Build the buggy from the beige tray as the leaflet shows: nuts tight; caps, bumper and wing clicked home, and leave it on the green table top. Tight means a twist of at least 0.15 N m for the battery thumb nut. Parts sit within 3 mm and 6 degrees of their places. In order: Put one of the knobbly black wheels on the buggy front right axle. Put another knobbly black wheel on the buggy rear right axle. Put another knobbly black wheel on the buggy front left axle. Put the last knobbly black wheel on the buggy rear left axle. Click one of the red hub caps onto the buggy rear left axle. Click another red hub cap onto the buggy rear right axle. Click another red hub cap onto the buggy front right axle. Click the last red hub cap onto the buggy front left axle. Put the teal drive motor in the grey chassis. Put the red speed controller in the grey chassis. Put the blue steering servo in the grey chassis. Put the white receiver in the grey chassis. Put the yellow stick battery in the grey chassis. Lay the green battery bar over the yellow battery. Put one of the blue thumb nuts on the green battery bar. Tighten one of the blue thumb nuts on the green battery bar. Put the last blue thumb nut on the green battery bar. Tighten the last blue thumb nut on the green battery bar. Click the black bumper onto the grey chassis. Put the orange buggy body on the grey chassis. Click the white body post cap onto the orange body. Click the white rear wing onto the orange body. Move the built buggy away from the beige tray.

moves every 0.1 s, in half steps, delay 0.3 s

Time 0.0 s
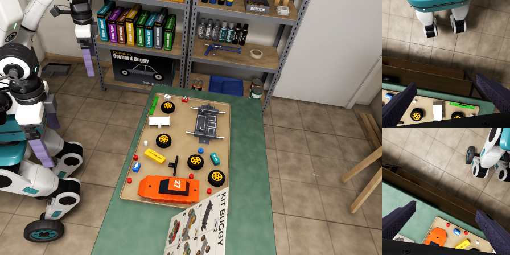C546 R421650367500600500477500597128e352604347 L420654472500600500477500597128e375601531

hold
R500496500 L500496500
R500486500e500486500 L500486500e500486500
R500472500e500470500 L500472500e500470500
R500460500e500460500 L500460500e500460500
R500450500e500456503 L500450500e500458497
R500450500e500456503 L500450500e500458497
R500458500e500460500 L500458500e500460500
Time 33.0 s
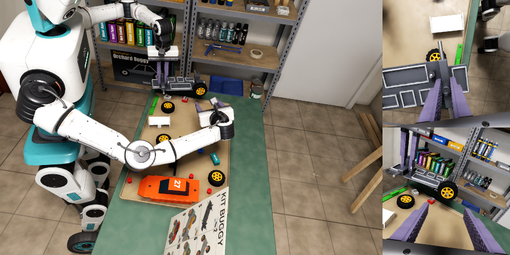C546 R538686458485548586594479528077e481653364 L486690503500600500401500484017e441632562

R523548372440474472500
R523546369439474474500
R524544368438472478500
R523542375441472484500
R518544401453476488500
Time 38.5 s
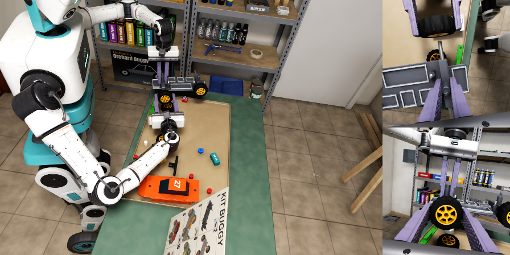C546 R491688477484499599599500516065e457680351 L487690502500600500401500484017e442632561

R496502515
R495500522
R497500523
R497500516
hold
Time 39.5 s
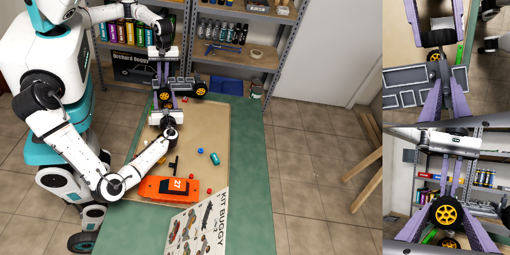C546 R490689482484500599599500516065e458681354 L487690502500600500401500484017e442632561

R496500527
R496500530
R494500526498500499510
R496500515498500499509
hold
hold
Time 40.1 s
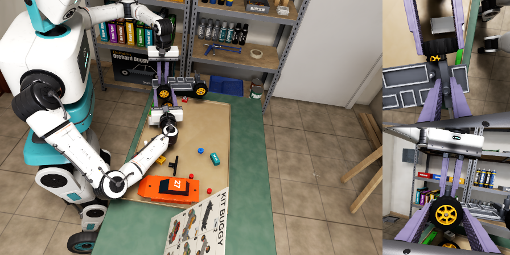C546 R489689486484500599599500516065e459682357 L487690502500600500401500484017e442632561

hold
hold
R502500494
R505502465497500500500
R509504435490500497500e500468446 L503498500501494498500
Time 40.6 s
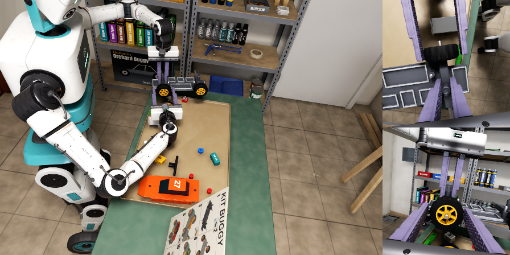C546 R489689488484500599599499516074e460682359 L487690502500600500401500484017e442632561

R510514431473500492500 L512496502501466498500
R505524440457498486503 L523496503500436497500
R504530447444496483500 L529496505500424497500
R504532450440496482500 L529494505500422497500
R503532448440496482500 L527494504500422497500e509492492
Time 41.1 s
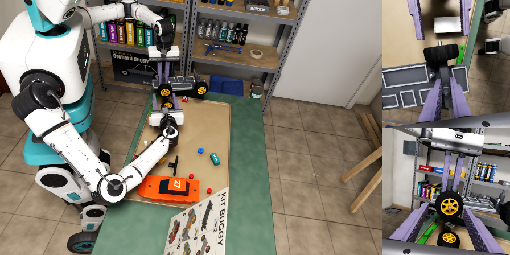C546 R491690477484511598599498516074e461675349 L488689502500600501404500473017e443632561

R503532448440494482500 L529494505500424497500
R505524455450496486500 L529494505500424497500
R505516465462496490500 L527494504500422497500
R501514470468496492500 L527494504501422498500
R503514471468496492500 L529496505503422497500
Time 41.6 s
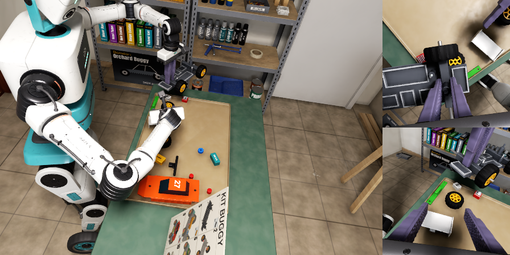C546 R491699463487563577597491523077e473647342 L496689504500600500448500414017e445631558

R503514471469496493500 L529496505503422497500
R501512473469496493500 L528494507501422498500
R501512470468496492500e521464532 L526494506501422498500
R501512470468494492500 L527496504501422498500
R501510470469494493500 L527496504503422500500
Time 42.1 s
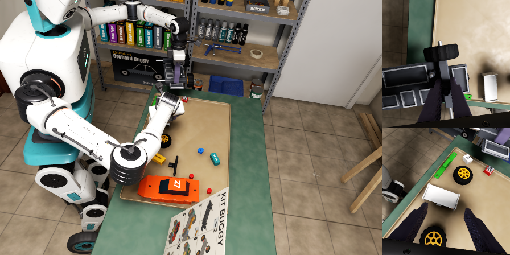C546 R493703454491585553595491529077e478637347 L503688505501600500522500402017e448631555

R501510470468496495500 L527494504502424501500
R504510470468496495500 L526494506503424500500e514488483
R503510471471494495500 L528496507501422498500
R502514476475496496500 L526496506500422500500
R501518483483498496500 L525500504502428501500
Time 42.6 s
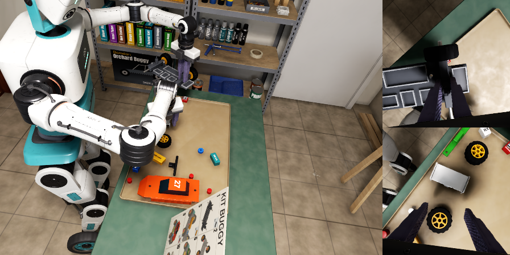C546 R493707446496597525593495536077e483629356 L511687506500600500583500444017e452631551

R501520486487498497500 L519510502502446501500
R501518486487498497500 L512518502502466501500
R501510493491498498500 L504514501502484501500
L502504501
R498500499 L499498502499500502500
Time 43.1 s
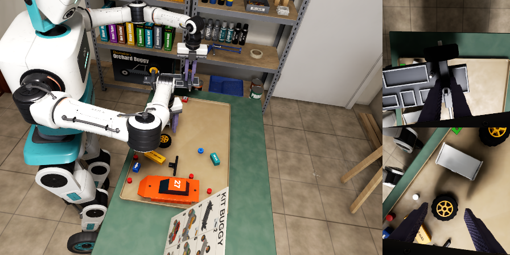C546 R494711440500600504592499540077e486626364 L518687508500600501600500509017e455630547

hold
L498498499499498502500
L498498499
L498498499500500503500
hold
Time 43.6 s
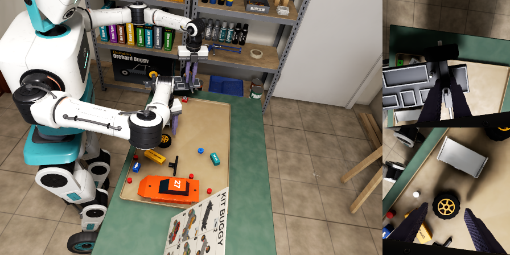C546 R494712439501600500591500540077e486626366 L519689508500600501599500516017e455631547

L500498500
R500502500
R500522500
R500546500
R500552500
